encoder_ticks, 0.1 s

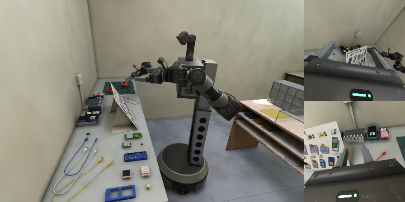R joints 53 29 -34 120 -69 -47 -78, 614 -108 246, 77 49 -42, 53 -85 -3, 40. L joints 109 120 -64 126 -40 27 -65, 350 519 482, 91 -41 -11, -38 -90 20, 110. Torso joints 725. Base. Camera 212 1333 696, 10 -91 -41, -99 -11 2
2654,2382,1661,3416,1263,1512,1162,40,3285,3418,1317,3478,1592,2357,1307,110,725,0,0,2048

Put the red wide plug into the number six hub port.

2641,2359,1631,3371,1270,1407,1187,40,3285,3417,1316,3478,1592,2357,1307,110,725,0,0,2048
